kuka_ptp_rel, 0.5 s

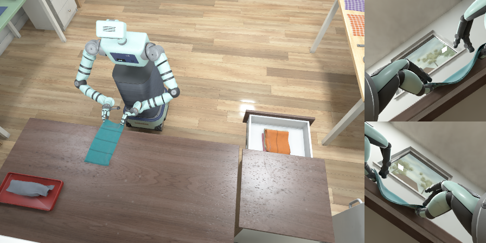R joints 49 35 -62 100 -56 -73 135, 600 -44 809, 94 26 -24, 25 0 97, 34, tips 13 21 105, 17 87 105, 4 48 106. L joints 50 42 -63 102 -56 -73 140, 606 82 810, 94 -26 -24, -24 0 -97, 8, tips 13 -26 104, 18 -45 106, 4 -49 105. Torso joints 122. Base. Camera 1416 704 2284, -51 -12 -85, -17 98 -4

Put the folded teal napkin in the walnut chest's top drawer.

R: PTP_REL {A1 -0.93, A2 1.17, A3 1.42, A4 4.51, A5 7.06, A6 1.57, A7 -5.93}
R: GRIP(23.4)
R: SET_thumb({thumb_x 0.1, thumb_y 5.5, thumb_z 0.1})
R: SET_middle({middle_x -0.2, middle_y -7.1, middle_z -0.8})
L: PTP_REL {A1 -0.23, A2 1.37, A3 1.11, A4 4.26, A5 7.31, A6 2.29, A7 -6.04}
L: GRIP(0.0)
L: SET_thumb({thumb_x 0.0, thumb_y -6.2, thumb_z -0.6})
L: SET_index({index_x 0.1, index_y 3.1, index_z -1.7})
L: SET_middle({middle_x 0.0, middle_y 8.2, middle_z -0.7})
